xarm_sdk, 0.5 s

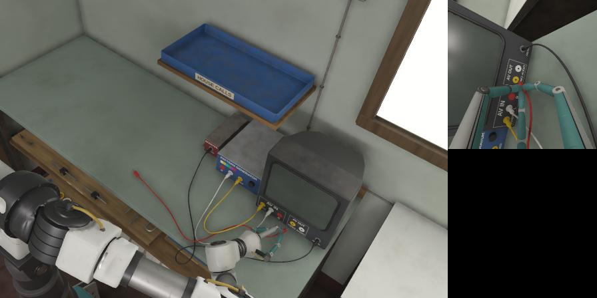R 589 -496 47, 86 -28 -43, -35 29 -89, 4, tips 0 -8 198, 8 2 198, -8 2 198. Base. Camera -183 -690 1283, 58 34 -74, 57 -81 8
arm.set_servo_cartesian([588.9, -496.5, 46.7, -115.9, 8.7, -112.0])
arm.set_gripper_position(17)
arm.move_thumb(0.0, -7.7, 197.9)
arm.move_index(8.1, 2.5, 197.6)
arm.move_middle(-8.0, 2.4, 198.4)
base.move(0.0, 0.0, 0.0)

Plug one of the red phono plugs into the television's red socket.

arm.set_servo_cartesian([594.4, -475.7, 45.0, -115.7, 17.5, -97.5])
arm.set_gripper_position(0)
arm.move_thumb(0.0, -7.1, 197.2)
arm.move_index(3.6, 1.8, 196.6)
arm.move_middle(-3.3, 1.5, 196.5)
base.move(0.0, 0.1, 0.0)
